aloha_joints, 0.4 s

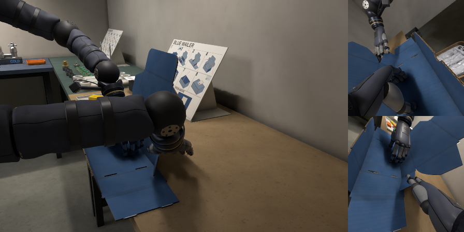R joints 7 49 -2 82 83 -74 -66, 467 -420 827, 0 0 -100, 55 84 0, 30, tips 56 104 75, 26 144 97, 4 154 102, -18 145 97, -40 121 87. L joints 66 -1 -102 74 72 -36 -4, 434 -194 817, 0 -1 -100, -12 99 -1, 69, tips 14 -5 124, 21 -89 126, 4 -90 125, -12 -92 122, -28 -93 108. Torso joints 744. Base. Camera 248 -892 1170, 43 84 -34, 89 -45 1
[1.151, -0.015, -1.778, 1.292, 1.250, -0.628, -0.069, 0.72, 0.014, -0.005, 0.124, 0.021, -0.089, 0.126, 0.004, -0.090, 0.125, -0.012, -0.092, 0.122, -0.028, -0.093, 0.108, 0.117, 0.863, -0.032, 1.436, 1.442, -1.284, -1.160, 0.31, 0.056, 0.104, 0.075, 0.026, 0.144, 0.097, 0.004, 0.154, 0.102, -0.018, 0.145, 0.097, -0.040, 0.121, 0.087, 0.744, 0.000, 0.000, 0.000]

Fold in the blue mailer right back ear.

[1.141, -0.016, -1.785, 1.276, 1.253, -0.624, -0.080, 0.74, 0.015, -0.005, 0.124, 0.021, -0.089, 0.125, 0.004, -0.091, 0.125, -0.012, -0.092, 0.122, -0.028, -0.093, 0.108, -0.185, 0.905, 0.127, 1.710, 1.446, -1.198, -1.010, 0.31, 0.056, 0.104, 0.075, 0.027, 0.144, 0.097, 0.004, 0.154, 0.102, -0.018, 0.145, 0.097, -0.041, 0.123, 0.085, 0.744, 0.000, 0.000, 0.000]
